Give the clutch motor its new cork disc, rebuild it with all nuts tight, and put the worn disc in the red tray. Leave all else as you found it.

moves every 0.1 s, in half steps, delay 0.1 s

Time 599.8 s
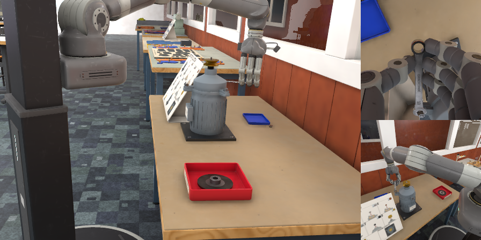C518 R577567601498600493468492405008t500481675i530512678m500511678r470513678e482480594

R508478499502494500500
R502458496500486500500
R501454486500472500500
R502464476500460500500
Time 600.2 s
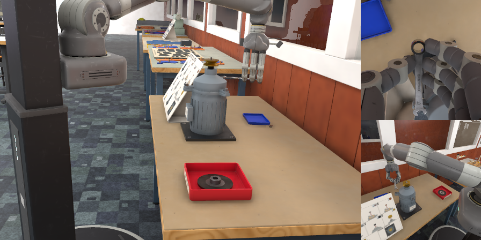C518 R579562601498600493474493404008t500481675i530512678m500511678r470513678e484478592

R503480466500456502500
R504492462500454502500
R504504460500454500500e499478490
R504514462500454500500
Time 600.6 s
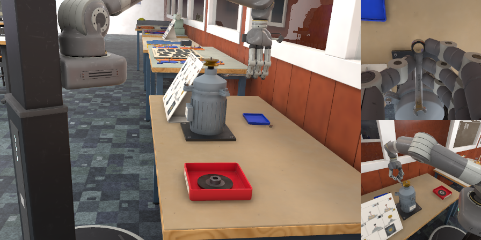C518 R580557593500600493511493401008t500481675i530512678m500511678r470513678e483470589

R502528474500458500500
R502538484500466500500
R501538492500480500500
R500526498
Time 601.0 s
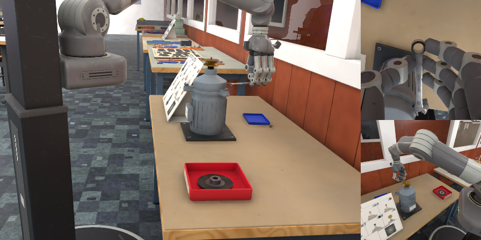C518 R581563588502600493537493408008t500481675i530512678m500511678r470513678e484468587

R500514500
hold
hold
hold
R496498498498498500500
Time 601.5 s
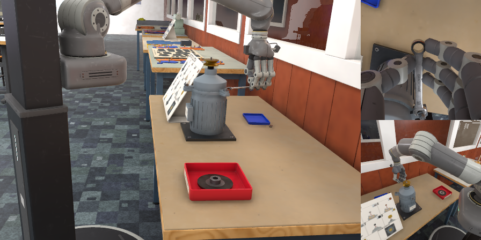C518 R581567588502600493540493409008t500481675i530512678m500511678r470513678e485469587

R492498497
R490498497500498500500
R492498495
R494500495
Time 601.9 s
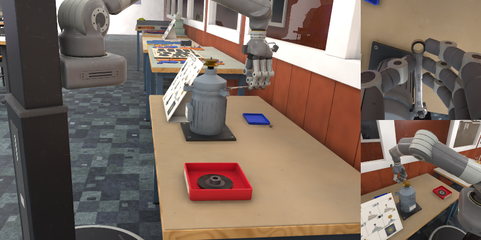C518 R579567587503600493541493409008t500481675i530512678m500511678r470513678e483468588

R496500496
R494500495
R494498495
R496498496
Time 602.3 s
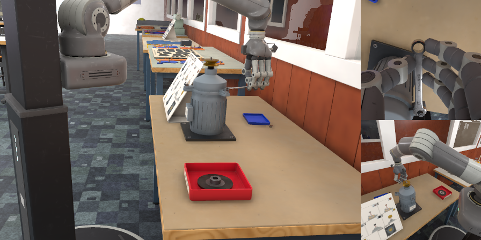C518 R578567586503600493541493409008t500481675i530512678m500511678r470513678e482467588

R496500496
hold
hold
hold
R498498498
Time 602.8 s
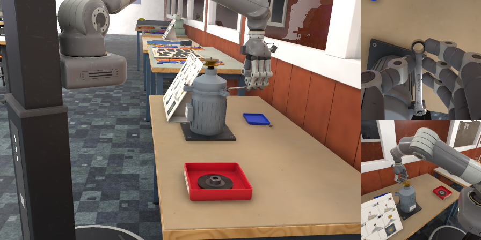C518 R577567585503600493541493409008t500481675i530512678m500511678r470513678e482466588

R494498495
R494498495
R494500495
R496500496
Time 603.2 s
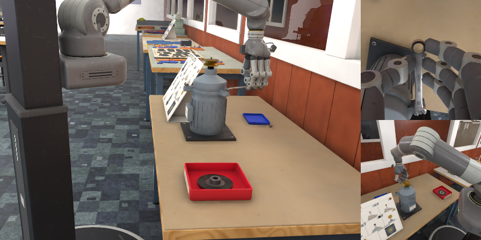C518 R577566585503600493541493409008t500481675i530512678m500511678r470513678e481466588

R496500496
R498500496500502500500
R501500494500504500500
R503500490500508502500
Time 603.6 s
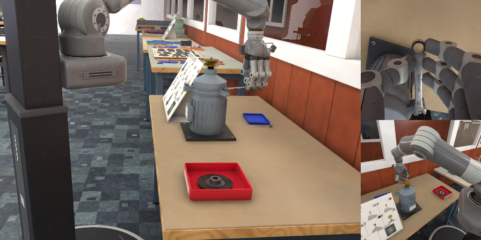C518 R576567584503600493540493409008t500481675i530512678m500511678r470512678e481465588

R503500486500512502500
R506500482498518500500
R506498478498520500500
R506498474500522500500
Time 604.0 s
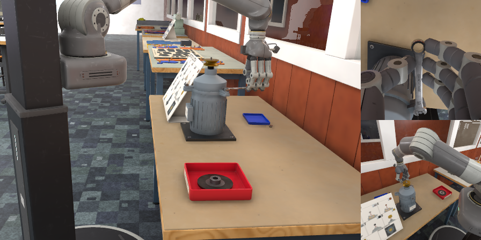C518 R577567582502600493532492406008t500481675i530512678m500511678r470513678e482466587

R507500471500526500500
R505500468500528500500
R505500468500528500500e510512501
R503498468500528500500e508512501
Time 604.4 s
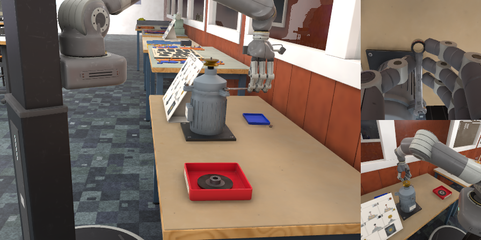C518 R579567576501600492514492401008t500481675i530512678m500511678r470513678e484468587

R501500470500526500500
R499500472500524500500
R498498474500522502500
R498500476500520502500
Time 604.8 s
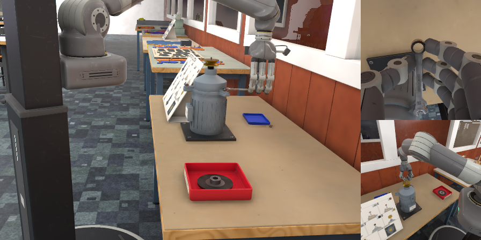C518 R579567570499600493495493400008t500481675i530512678m500511678r470513678e486470587

R498500480498516500500
R497498486498510500500
R497498490500506500500
hold
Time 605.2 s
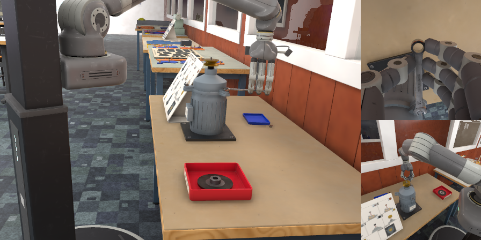C518 R579566567498600493483493402008t500481675i530512678m500511678r470513678e486470587

hold
R498500496
hold
R498500496500502500500
R497500490498508500500
